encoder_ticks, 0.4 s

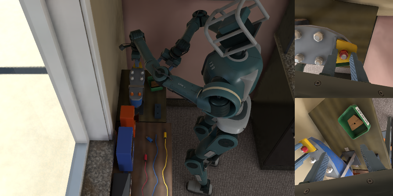R joints 65 44 -77 134 -135 89 172, 403 -106 185, 48 13 -87, -87 -1 -49, 67. L joints 80 -18 -69 34 -116 95 59, 548 -97 188, 0 0 -100, 17 -98 0, 26. Torso joints 466. Base. Camera 91 1076 1529, 19 -57 -80, -95 -31 -1
2783,2548,1175,3572,516,3055,4008,67,2957,1847,1263,2438,733,3129,2720,26,466,0,0,2048

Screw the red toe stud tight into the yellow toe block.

2784,2548,1176,3572,518,3056,4008,67,2938,1842,1322,2443,672,3146,3294,26,466,0,0,2048
